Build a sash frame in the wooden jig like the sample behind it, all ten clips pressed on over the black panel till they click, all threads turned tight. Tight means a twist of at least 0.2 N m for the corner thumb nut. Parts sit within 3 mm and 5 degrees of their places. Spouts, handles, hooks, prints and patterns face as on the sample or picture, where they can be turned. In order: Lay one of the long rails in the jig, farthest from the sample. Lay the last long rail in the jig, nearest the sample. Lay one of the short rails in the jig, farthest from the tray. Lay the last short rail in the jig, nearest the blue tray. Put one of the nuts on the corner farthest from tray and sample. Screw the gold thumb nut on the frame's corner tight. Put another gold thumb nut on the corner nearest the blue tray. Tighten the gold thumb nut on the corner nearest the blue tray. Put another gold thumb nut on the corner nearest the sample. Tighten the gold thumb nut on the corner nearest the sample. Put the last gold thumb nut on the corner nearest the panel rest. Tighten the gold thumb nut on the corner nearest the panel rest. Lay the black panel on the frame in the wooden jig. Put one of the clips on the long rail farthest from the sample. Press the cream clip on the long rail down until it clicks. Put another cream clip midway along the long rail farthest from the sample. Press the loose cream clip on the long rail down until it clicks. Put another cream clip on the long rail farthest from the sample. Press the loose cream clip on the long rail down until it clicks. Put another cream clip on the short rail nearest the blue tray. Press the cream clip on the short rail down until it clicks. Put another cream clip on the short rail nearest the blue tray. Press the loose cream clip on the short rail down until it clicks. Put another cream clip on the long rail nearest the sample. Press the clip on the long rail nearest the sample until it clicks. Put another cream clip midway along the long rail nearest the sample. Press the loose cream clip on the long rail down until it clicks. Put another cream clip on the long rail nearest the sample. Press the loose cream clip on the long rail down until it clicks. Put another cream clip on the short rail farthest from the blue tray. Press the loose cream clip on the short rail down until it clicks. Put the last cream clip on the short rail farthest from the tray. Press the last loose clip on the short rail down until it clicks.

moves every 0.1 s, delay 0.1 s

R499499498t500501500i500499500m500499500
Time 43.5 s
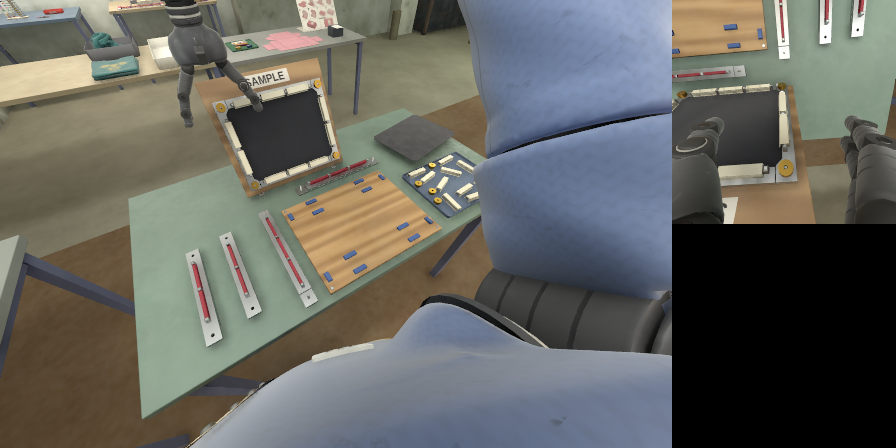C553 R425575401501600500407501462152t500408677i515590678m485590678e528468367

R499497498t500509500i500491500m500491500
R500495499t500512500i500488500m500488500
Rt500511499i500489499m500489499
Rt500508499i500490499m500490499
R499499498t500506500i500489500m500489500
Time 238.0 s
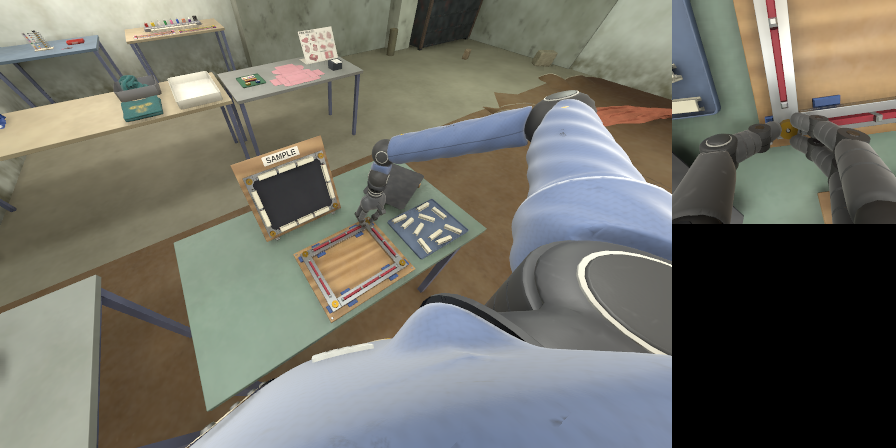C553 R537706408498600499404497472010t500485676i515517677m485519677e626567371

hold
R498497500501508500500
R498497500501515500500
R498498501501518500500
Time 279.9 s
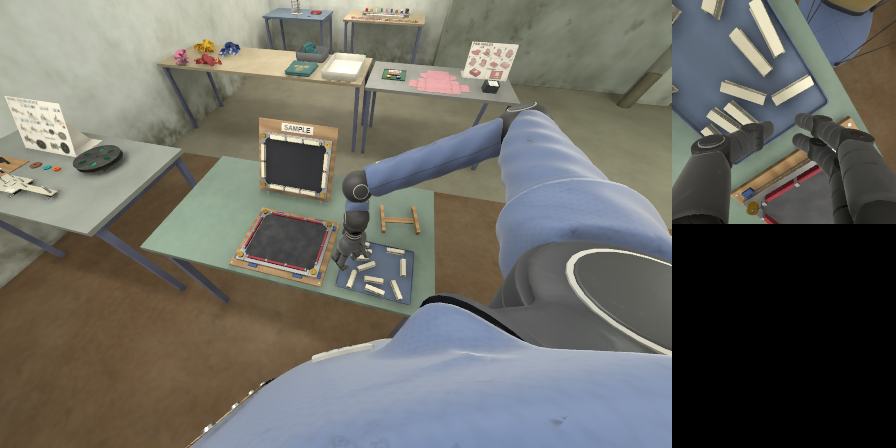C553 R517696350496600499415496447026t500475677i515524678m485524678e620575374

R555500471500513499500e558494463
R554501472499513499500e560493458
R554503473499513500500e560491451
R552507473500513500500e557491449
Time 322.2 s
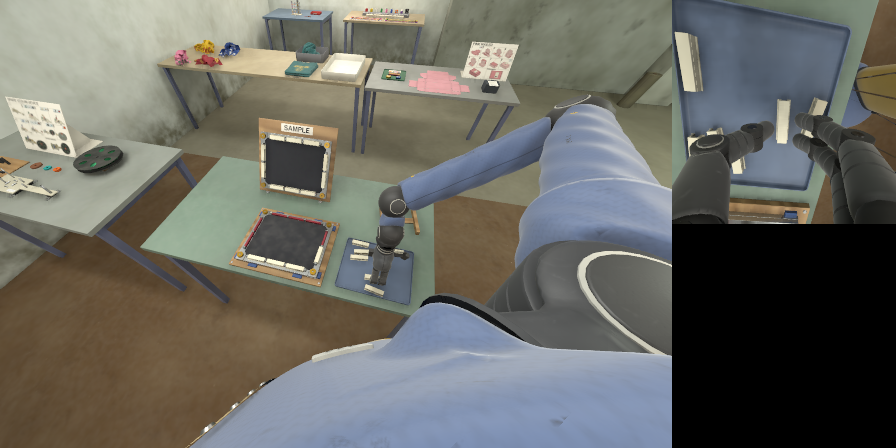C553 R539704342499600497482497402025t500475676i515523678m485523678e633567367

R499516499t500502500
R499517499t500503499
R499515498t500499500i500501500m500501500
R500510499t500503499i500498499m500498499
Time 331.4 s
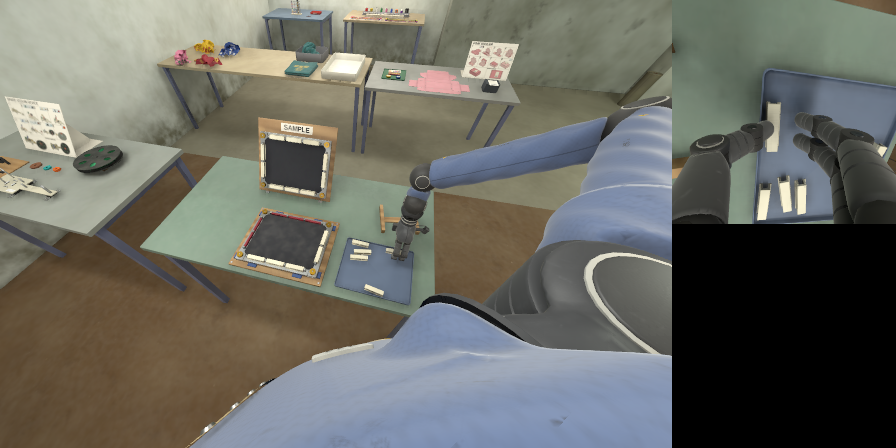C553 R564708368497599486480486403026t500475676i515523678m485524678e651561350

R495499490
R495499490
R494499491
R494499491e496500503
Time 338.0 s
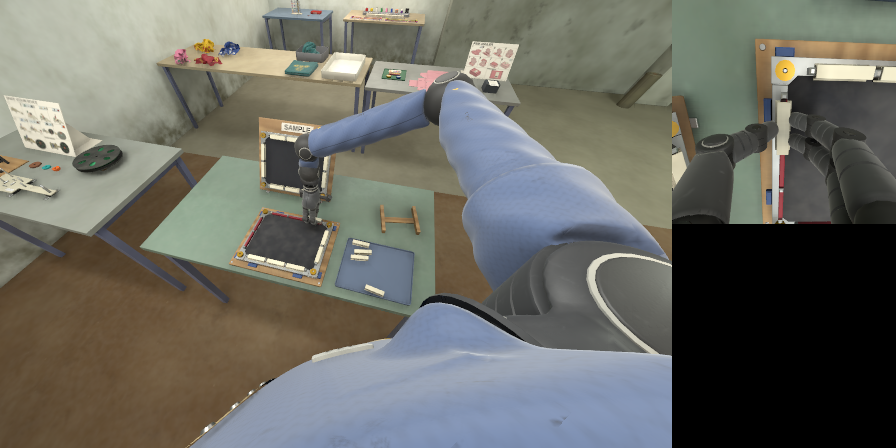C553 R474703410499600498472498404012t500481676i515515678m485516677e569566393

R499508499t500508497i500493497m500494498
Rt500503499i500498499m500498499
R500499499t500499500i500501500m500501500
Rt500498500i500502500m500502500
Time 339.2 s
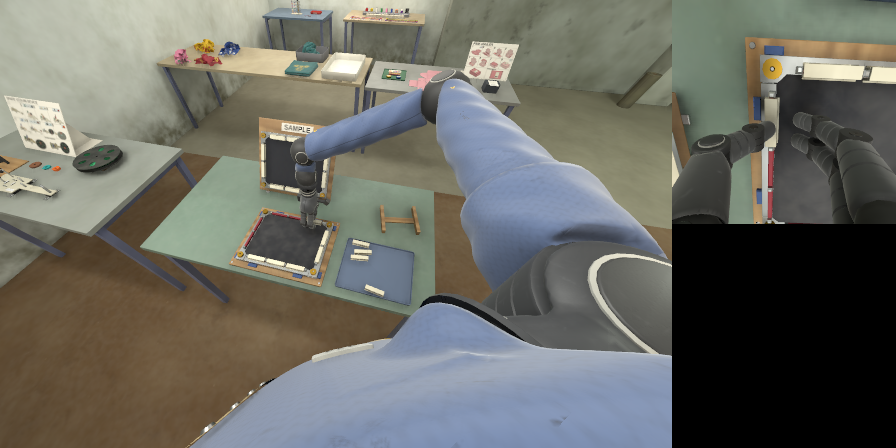C553 R472702405500600500474500404021t500478676i515521678m485521678e568565394

R500517497t500499501
R500517496t500499502
Rt500497503
Rt500496504
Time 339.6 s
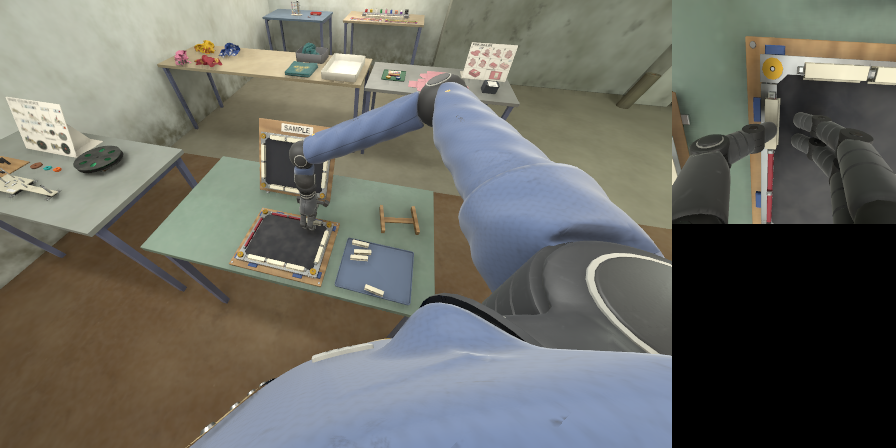C553 R472704407501600503474503403020t500479674i515522678m485521678e566566395

Rt500496505
R500514495t500495505
R500510495t500494505
R500504494t500493505
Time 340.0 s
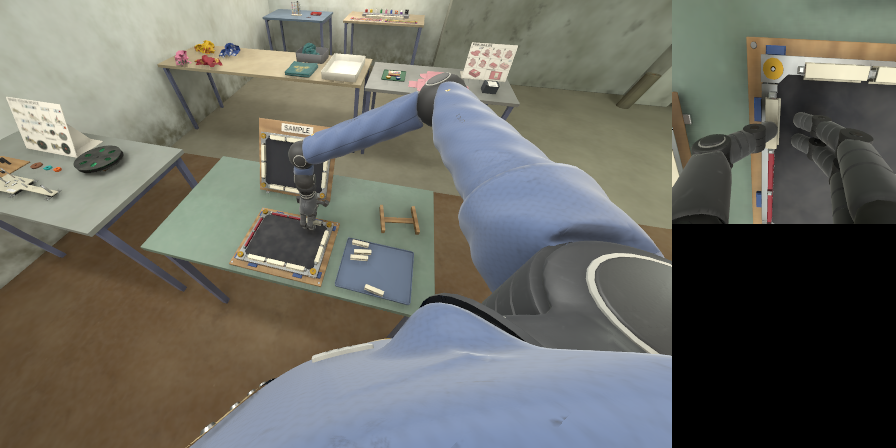C553 R472703407501600503474503403019t500480675i515522678m485521678e566565395

R501494493t500493505
R505484491497500501500t500492504i500501500m500502500
R515480482498501501500t500496501e523488498
R526483470499502501500t500502498
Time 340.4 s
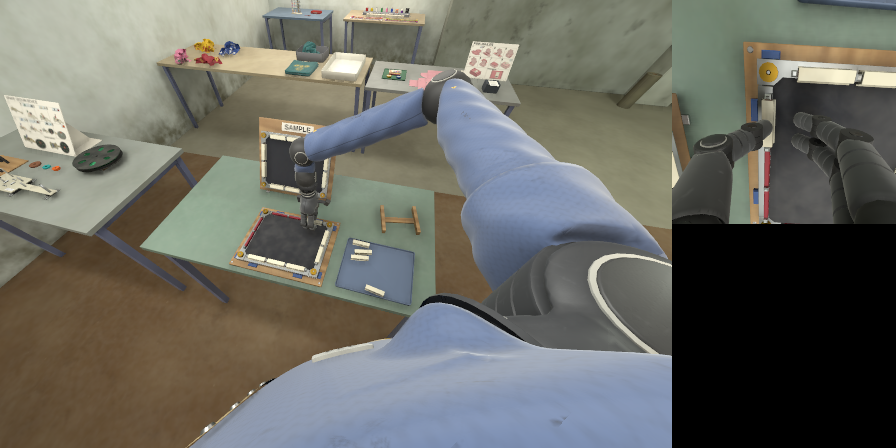C553 R476698401500600501474501404028t500472680i515522678m485523678e572562393

R536491459499503501500t500504497
R542497454498503500500
R544500452498503500500e541502489
R543501452499503500500
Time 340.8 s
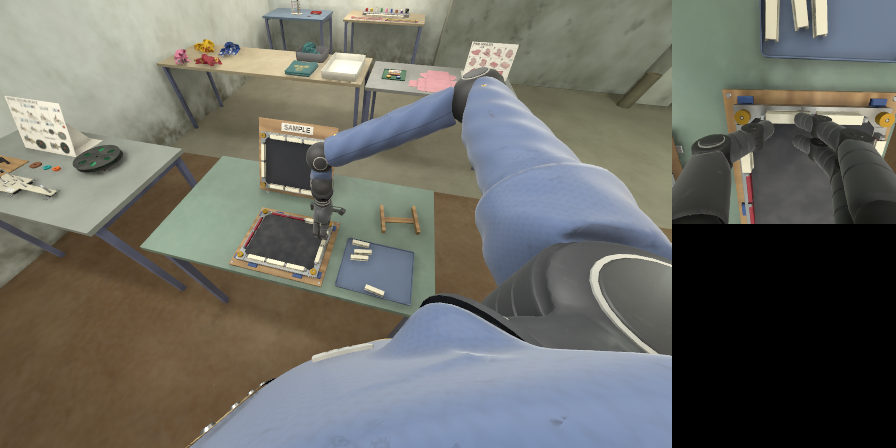C553 R492696384499600500469499405025t500476677i515523678m485523678e589562390

R543500451499503500500
R544500450498503500500
R544499451498503500500e542502482
R544500452499503499500
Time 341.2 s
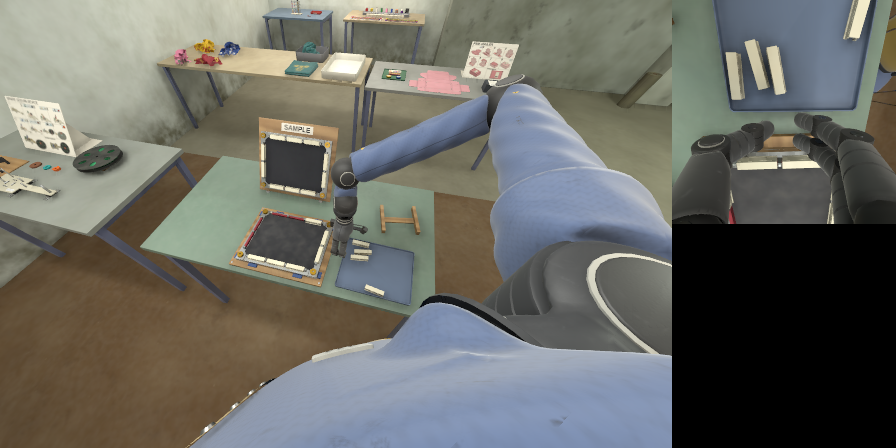C553 R510696363499600499465498406025t500476677i515523678m485523678e607563382

R543501452499503499500
R543504452499503500500
R541509454499503500500e542509475
R537513459499502500500e537508476
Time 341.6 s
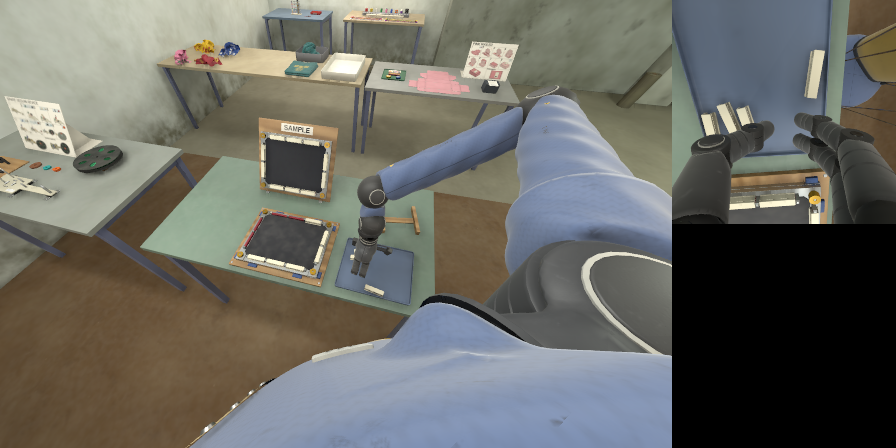C553 R528698343498600498461498408025t500476677i515523678m485523678e623567373

R527512470499502499500
R517509480
R507505490
R502501496
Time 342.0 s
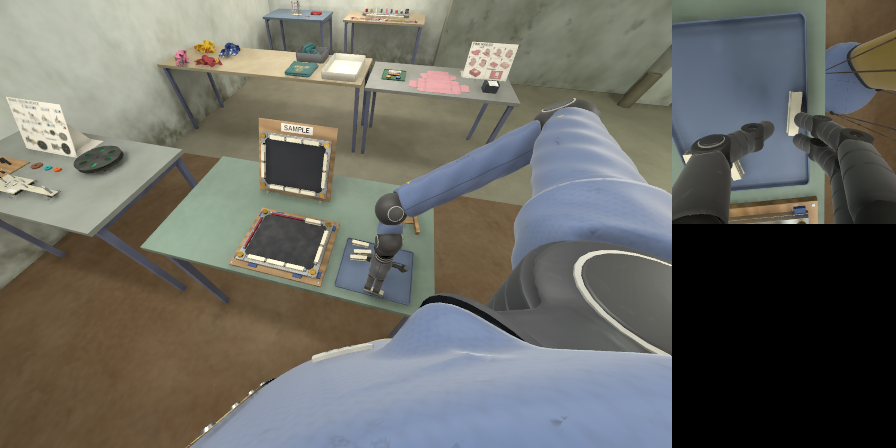C553 R536703334499600497459497409025t500476677i515523678m485523678e630570368

hold
hold
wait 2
R499499498
hold
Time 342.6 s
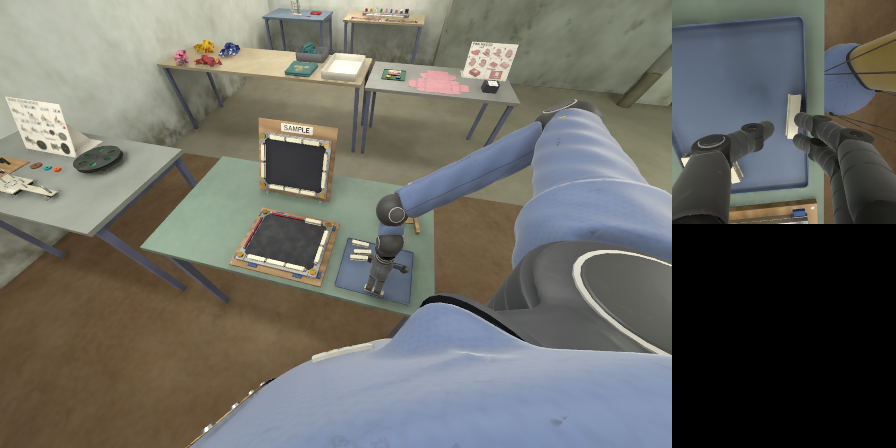C553 R537703334499600497459497409025t500476677i515523678m485523678e630570368

hold
R499499499
hold
R499499498
R497500492498500501500
R494502484497500502500
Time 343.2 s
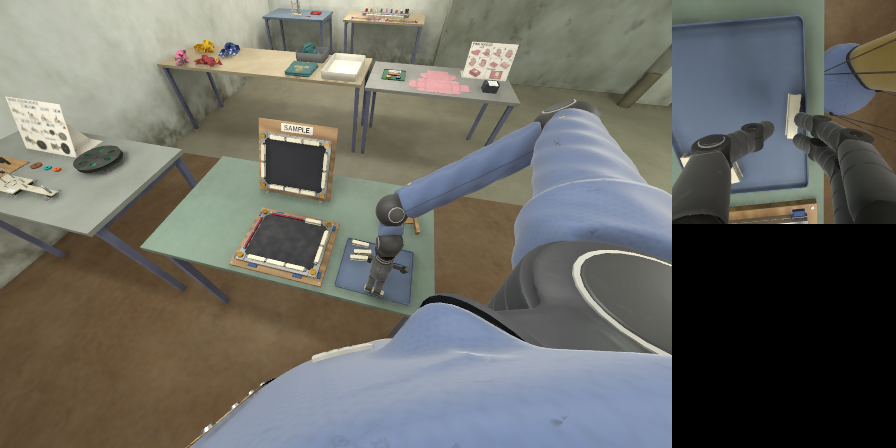C553 R536703333499600497459497409025t500476677i515523678m485523678e630570368

R492504477496500502500
R491505474495500502500
R491506474495500503500
R492506478496500503500
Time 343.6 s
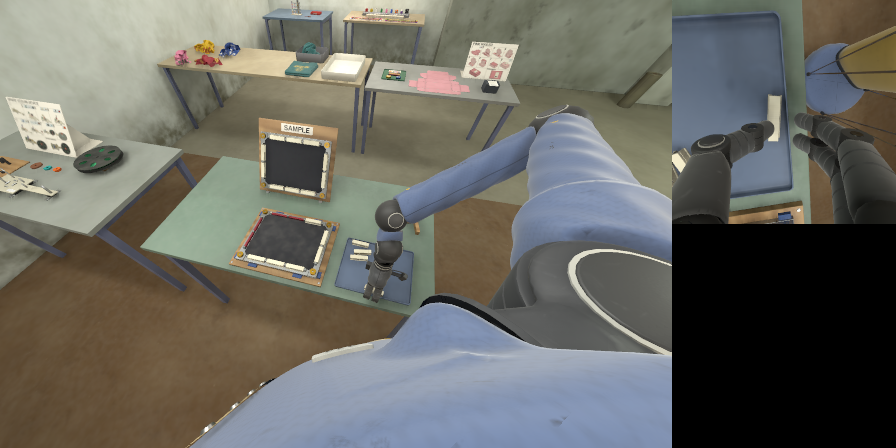C553 R533705324496599490460490409025t500476677i515523678m485523678e629575368

R495507486497500501500
R498507494
R500504501e507498497
R502500505e510495495
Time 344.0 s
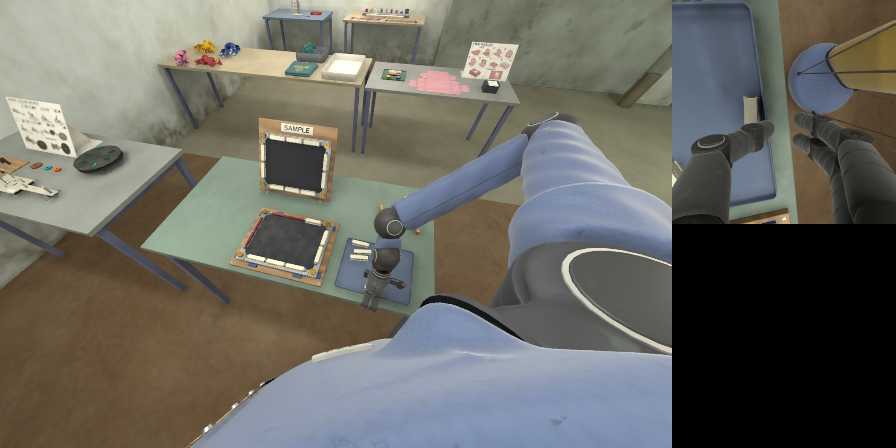C553 R532709319494599487460486410025t500476677i515523678m485523678e628577368

R503499508e513494494
R504499509e513493494
R504499509
R503498508
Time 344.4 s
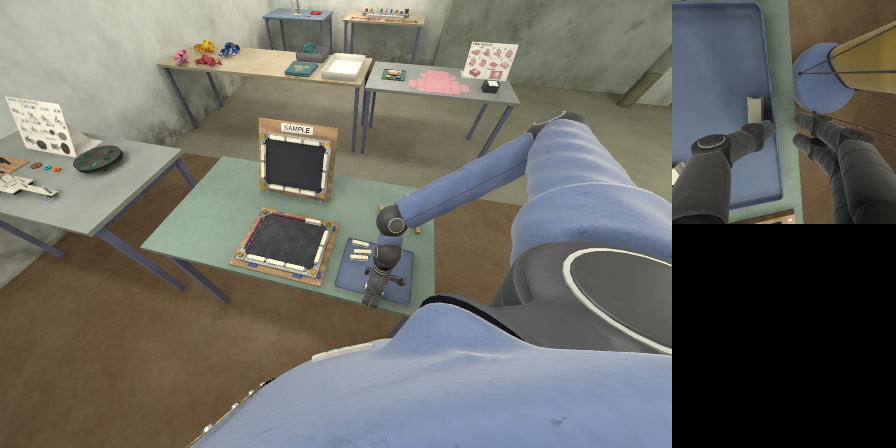C553 R533709323494599487460486410025t500476677i515523678m485523678e630575367

R502495506
R502492504501500500500
R504491509504500499500
R507492516506500498500
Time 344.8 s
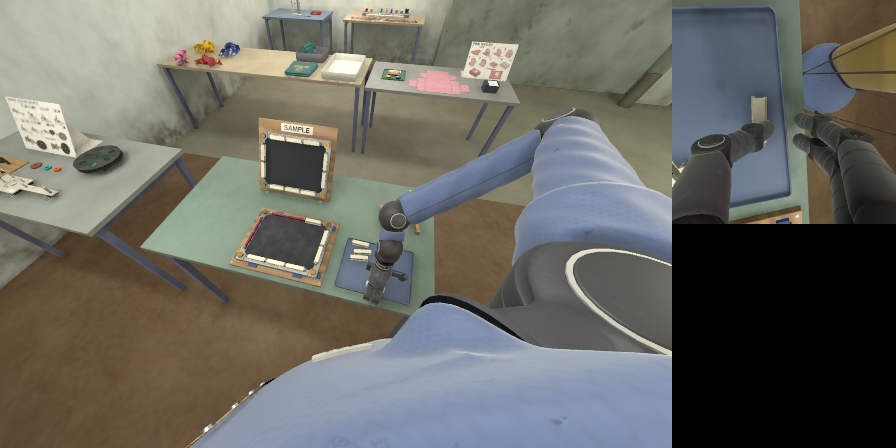C553 R535707326494599488460486409025t500476677i515523678m485523678e633573366

R508494519506500497500
R507496517506500497500
R504498509
hold
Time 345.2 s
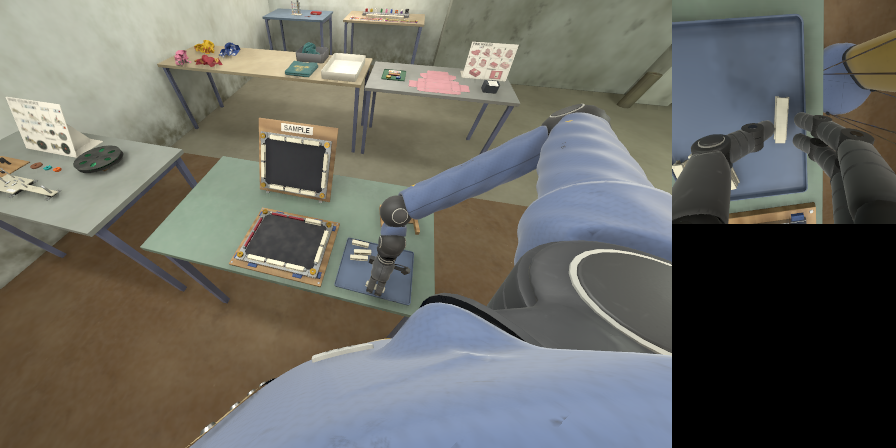C553 R538705334498600496459495409025t500476677i515523678m485523678e634571365

R499499499
hold
Rt500502500i500498500m500497500
R499503497t500504499m500498500
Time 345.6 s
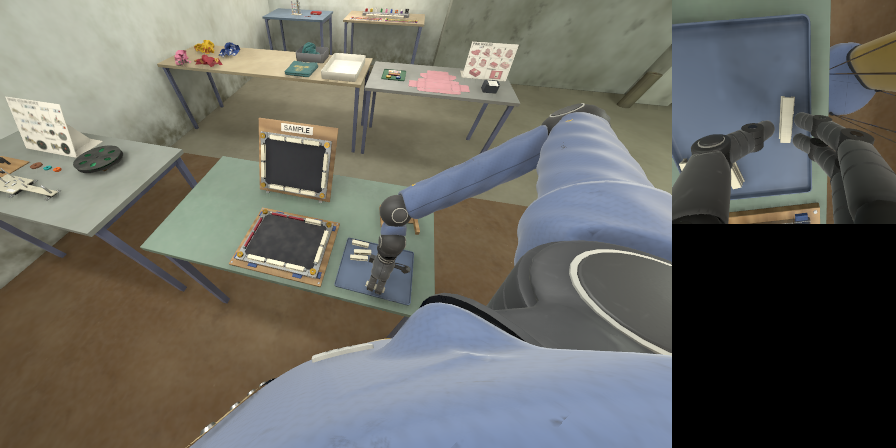C553 R538705335498600496459496409025t500476677i515523678m485523678e633571366

R499507496501500499500t500502500
R498511496t500504499i500497500m500498500e495505503
R498513497t500499500i500499500m500499500
R498511498t500499500
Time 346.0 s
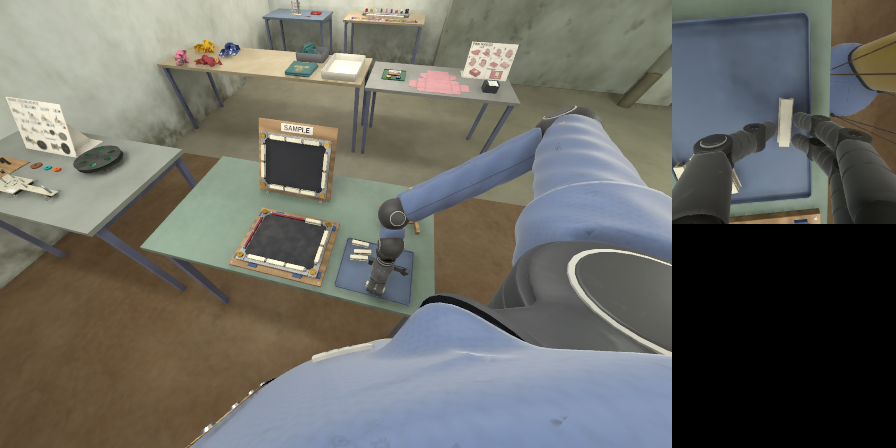C553 R538709334499600497459497409018t500480676i515520678m485521678e630573367

R500507498t500503500i500496500m500497500
R500503498t500504500i500495500m500496500
R500501498t500504500i500495500
Rt500501500i500499500m500501500
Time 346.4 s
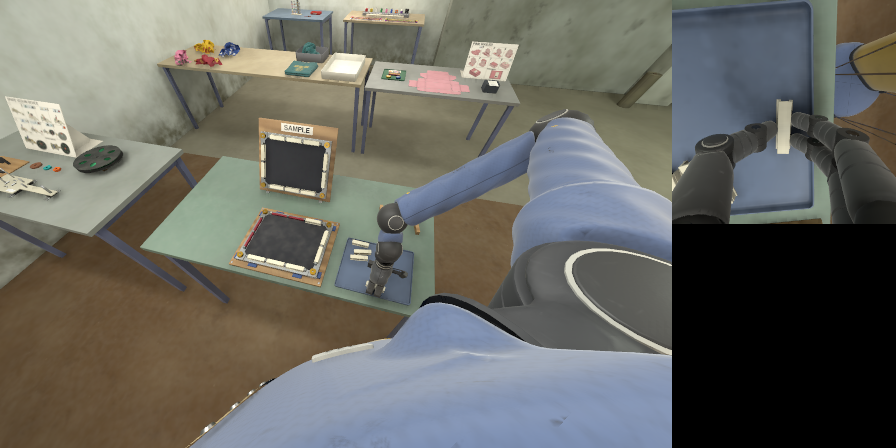C553 R538712333499600497460497409014t500481677i515517678m485518678e630575367

Rt500504498i500497498m500498499
Rt500509497i500493497m500494498
Rt500511496i500491497m500492497
Ri500492497
R499495498i500491497m500492497
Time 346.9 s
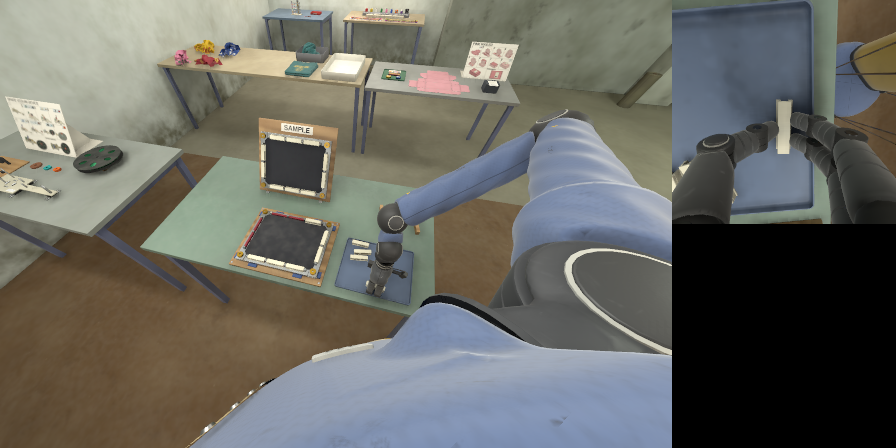C553 R538712333499600497460497409012t500482676i515516678m485518677e630575367

R498488499t500510496
R493478504500499500500
R485470512
R472469524500499500500e480480516
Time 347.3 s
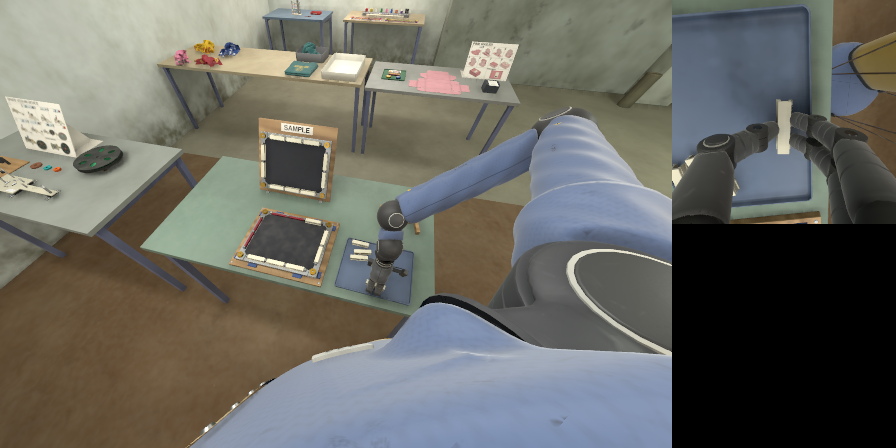C553 R536706335498600497460497408012t500482676i515516678m485518677e629571369

R462473533e469480522
R455482540500498499500e463485525
R452490543500498499500e460493523
R451496544500498500500e459495521
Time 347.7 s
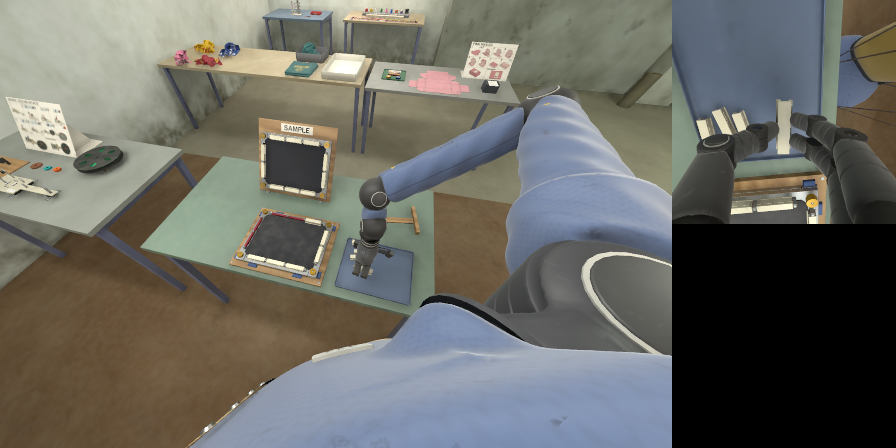C553 R520697350499600497462497408012t500482676i515516678m485518677e613565380

R452497544501498500500
R452498544501498500500
R451498544501498500500e460499515
R452498544501498500500e460496514
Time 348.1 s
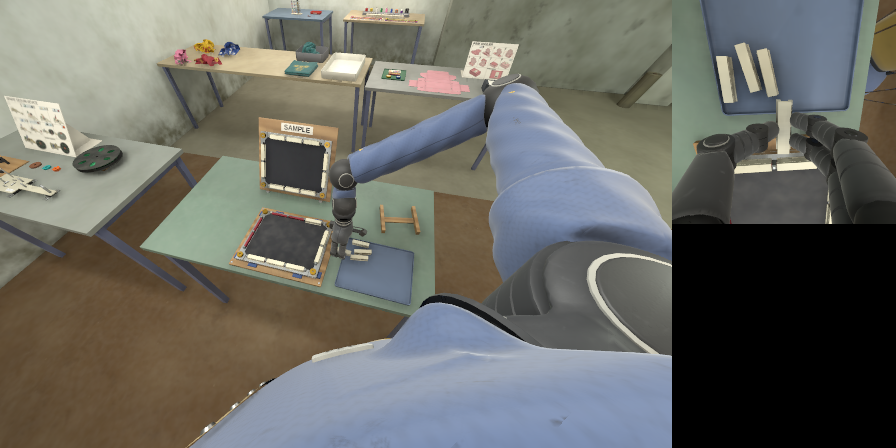C553 R500696370499600497465497407012t500482676i515516678m485518677e594563388

R451498544501498501500e458498512
R451499544e456499511
R452498544501498500500
R452498544501498500500
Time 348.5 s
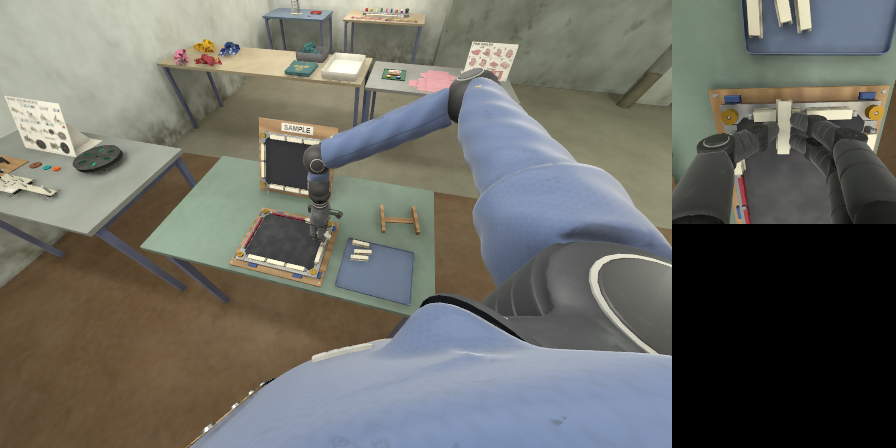C553 R480696390499600497467497406012t500482676i515516678m485518677e575561393

R452500544501498500500
R454503542
R458506538502499501500e454506502
R468506528502499501500
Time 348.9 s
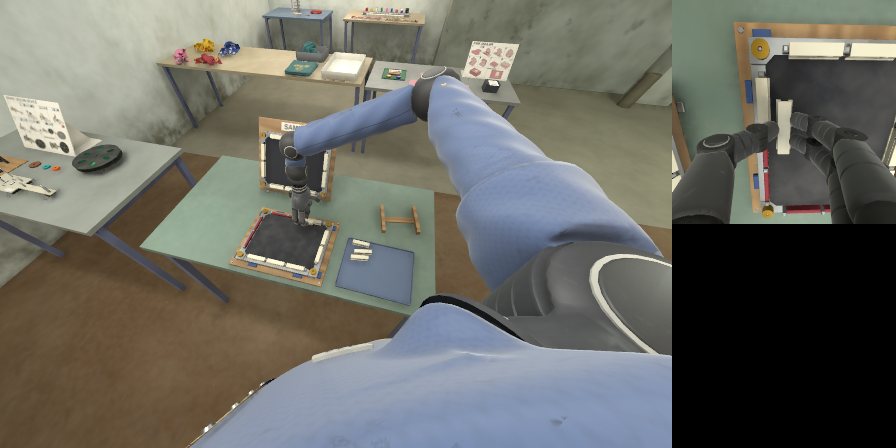C553 R460697409500600496469496405012t500482676i515516678m485518677e555563395

R480503518
R492502507
R498499501
R500499498501499500500
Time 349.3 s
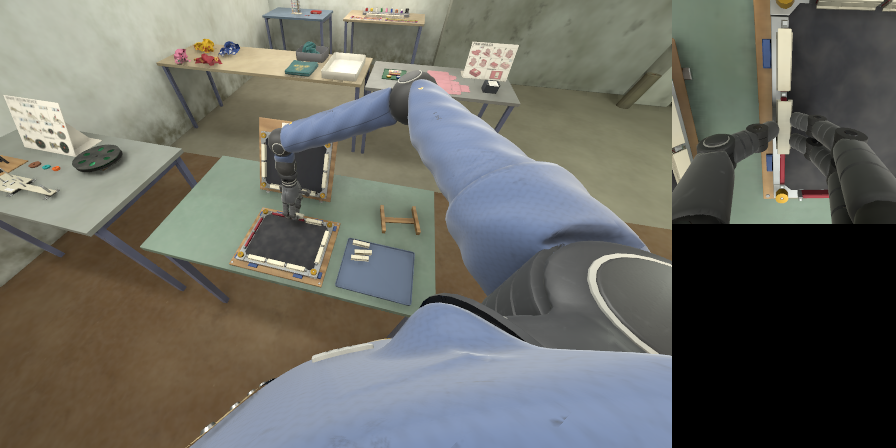C553 R453700416499600497470497405012t500482676i515516678m485518677e549565395

hold
R499499499
hold
hold
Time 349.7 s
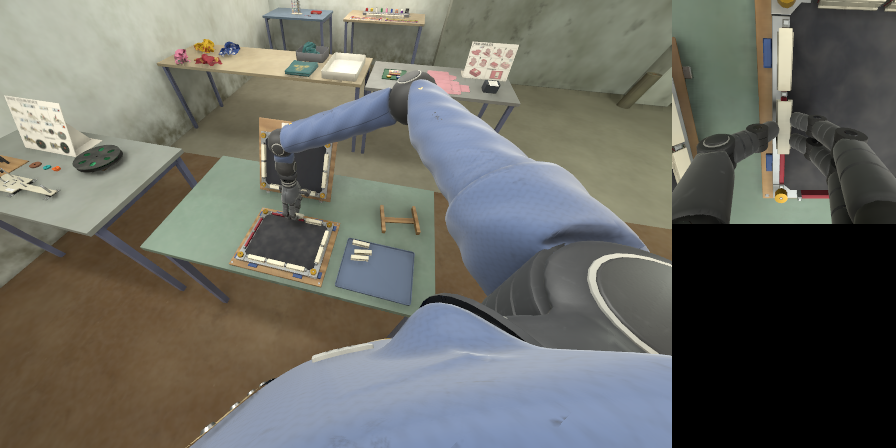C553 R453700416499600498471498404012t500482676i515516678m485518677e548565395

R500502498
R500505499
R500510499
R499512499501501500500
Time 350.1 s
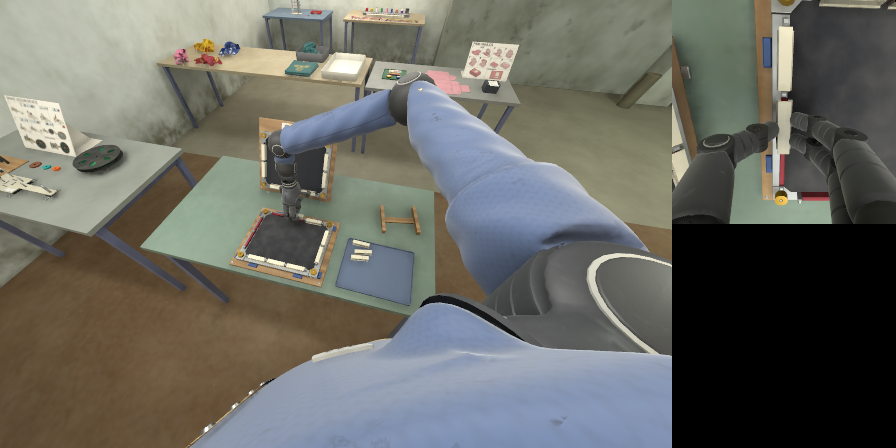C553 R453701416499600498471498404012t500482676i515516678m485518677e548566395

R499511498
R499507498t500508497i500493498m500494498
Rt500503499i500498499m500498499
R500499499t500499500i500501500m500501500
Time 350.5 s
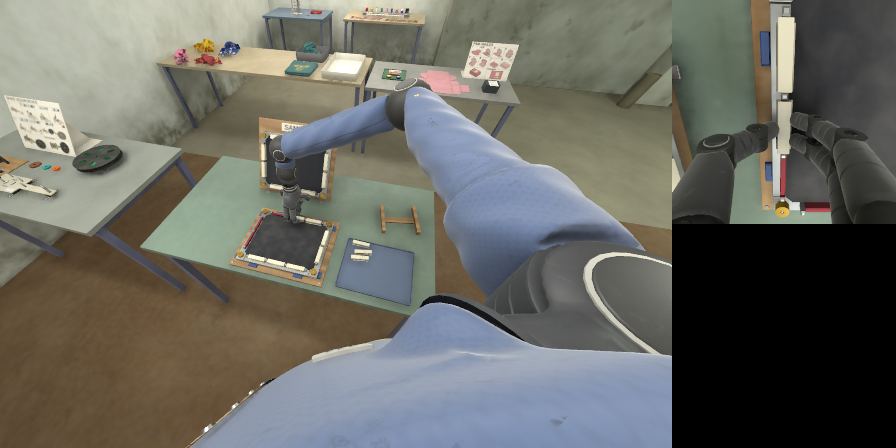C553 R453706416499600499470498405012t500482676i515516678m485518677e547569394

R500499499t500498500i500502500m500502500
R500497499t500497500i500503500m500503500
R500491498
R499486496500499500500i500503500m500501500
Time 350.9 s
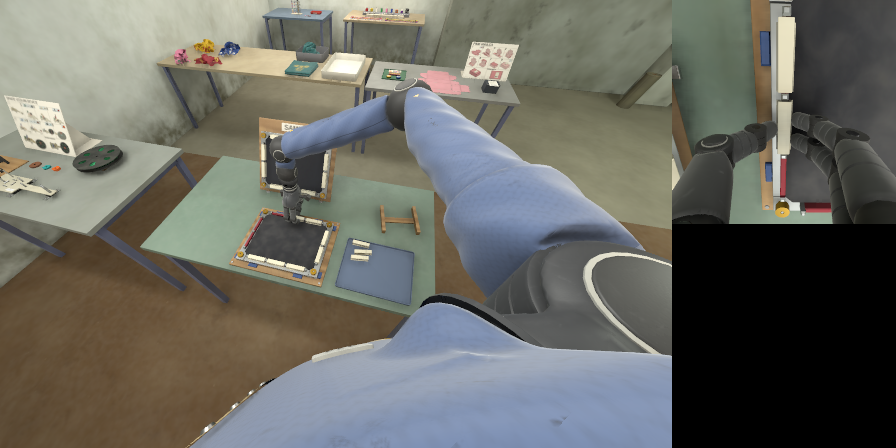C553 R453705416499600499470498405018t500479676i515519678m485520677e548568394

R497487488501498500500t500499500
R496492482501497500500t500499500
R496502484t500499500m500501500
R497510491500498500500e494507499
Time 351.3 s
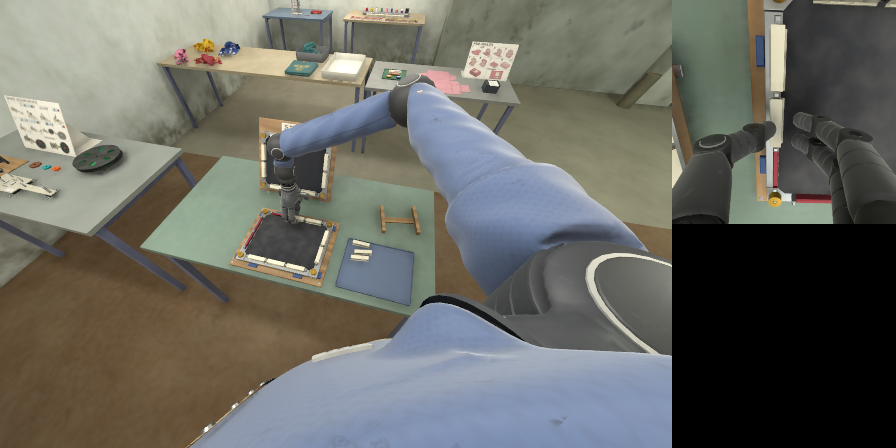C553 R452701411499600500473499404021t500478676i515521678m485521677e548567395

R499514496e493508499
R499516497t500499501m500500501
R499517496499500500500t500498502
Rt500497503
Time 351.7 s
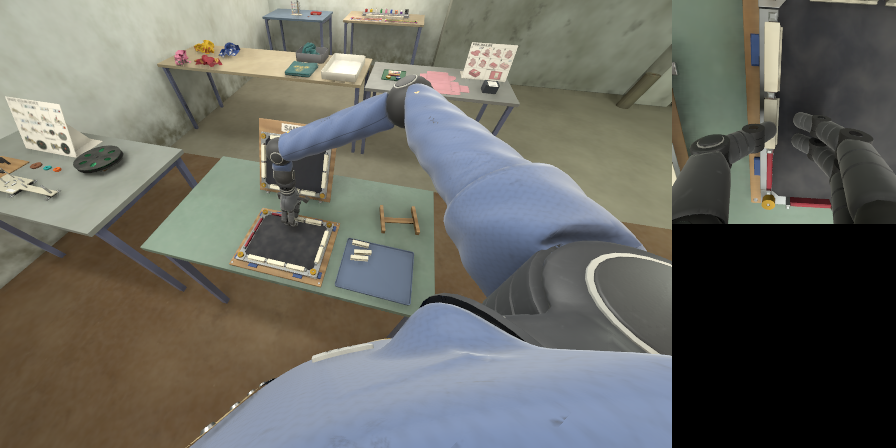C553 R451704412500600502474502403020t500479674i515521678m485522678e546567396

Rt500496504
hold
R499514495t500495505
R499511495t500494505
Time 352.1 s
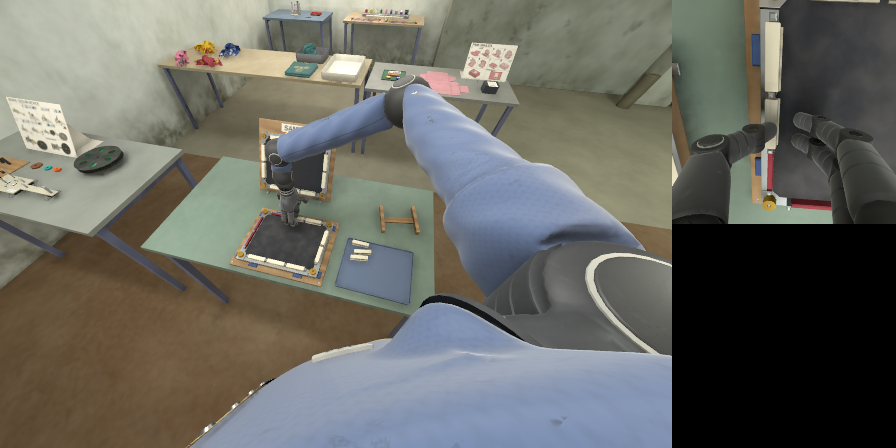C553 R451704412501600503474503404019t500480674i515521678m485522678e545567396

R499505495t500494505
R501495495t500493505
R504485493t500491504i500503500m500503500
R516481488498499501500
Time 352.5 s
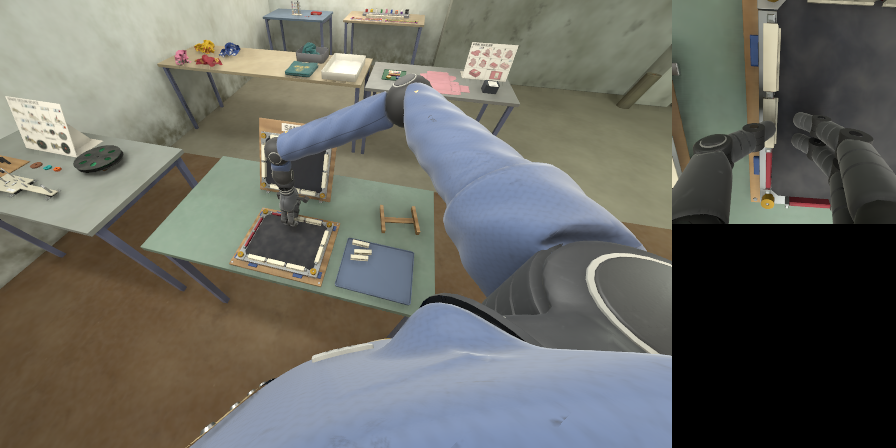C553 R452702410500600501474501403025t500474679i515522678m485522678e548565395

R528481479498498501500t500500498
R541489471499497501500t500503497e543492499
R548496466499496500500e546495497
R552501464498496500500t500502499e547498495
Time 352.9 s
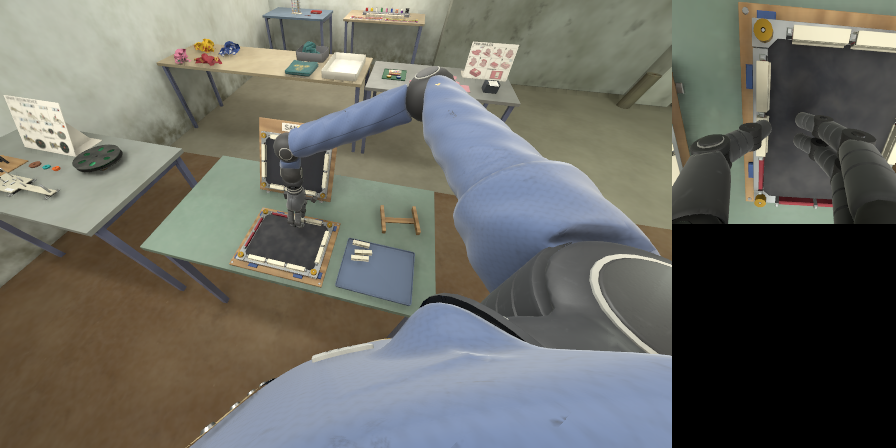C553 R466696401499600500477500403029t500473678i515524678m485524678e566561394

R551501464498497500500e549502492
R551500464499497499500e550500491
R551500464499496500500e549501488
R552503463498496500500e549502486
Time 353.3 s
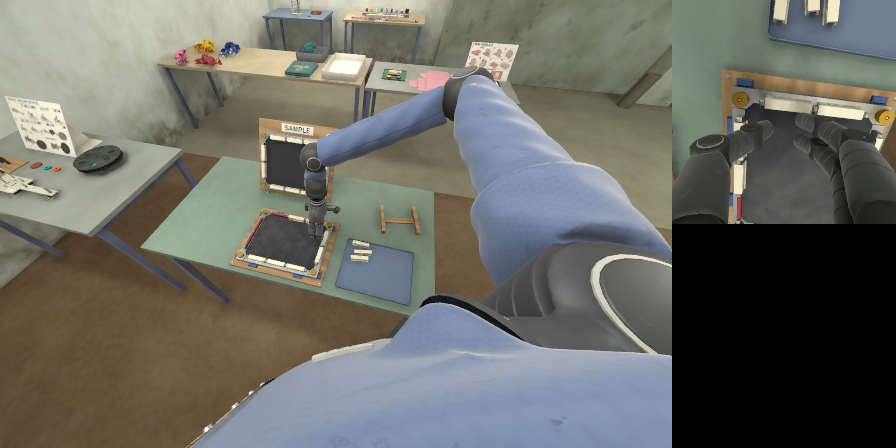C553 R487696386499600499482499402028t500474677i515524678m485525678e587560390

R551503464498497499500
R548510465498497499500
R542513470499497500500
R531513478499498500500
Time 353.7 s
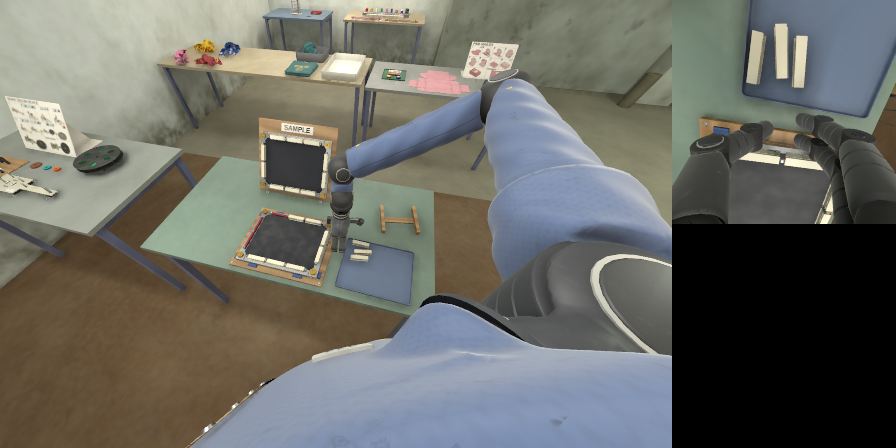C553 R508699371499600497487497401028t500474677i515524678m485525678e605563383

R520509486
R508504492500499499500
hold
R499498499
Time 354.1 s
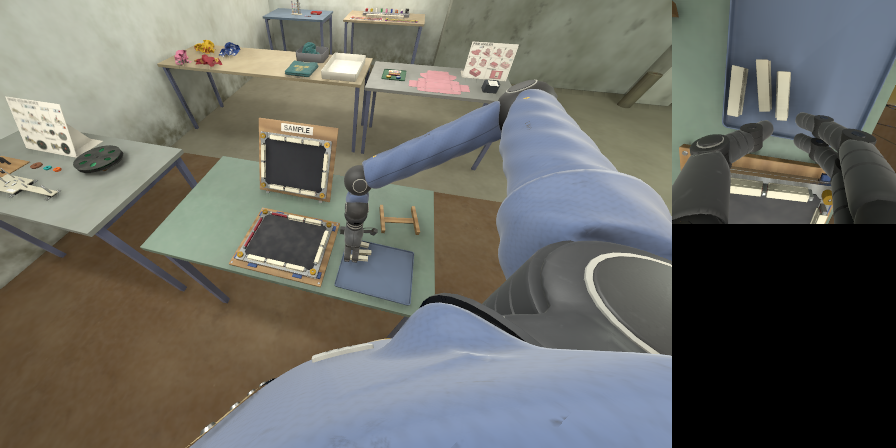C553 R515703366499600497489497401028t500474677i515524678m485525678e609565381

hold
hold
hold
R507500496499500500500
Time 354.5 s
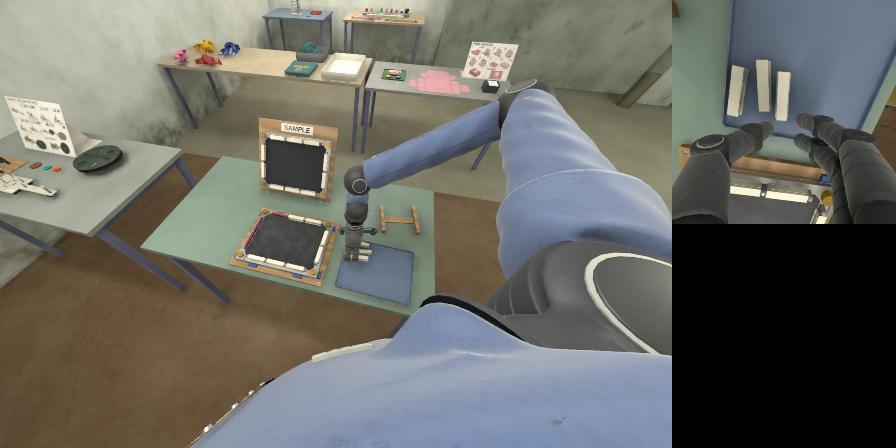C553 R515703366499600497489497401028t500474677i515524678m485525678e610565381

R515502493498500500500e517499492
R522503490497500500500e522498489
R525502488496500501500
R526502487496500501500
